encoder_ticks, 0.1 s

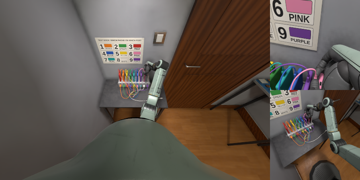R joints 19 35 85 32 -86 4, 760 -65 954, 4 50 -87, 100 -8 0, 0, tips 22 42 129, 24 68 131, 8 54 76, -13 51 67. Torso joints 604. Base. Camera 102 1 1573, 58 1 -82, 2 -100 0
2262,2443,3018,2417,1073,2090,0,22,42,129,24,68,131,8,54,76,-13,51,67,604,0,0,2048

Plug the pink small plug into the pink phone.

2279,2438,3010,2446,1097,2094,0,25,60,119,29,50,120,8,54,76,-13,51,67,604,0,0,2048
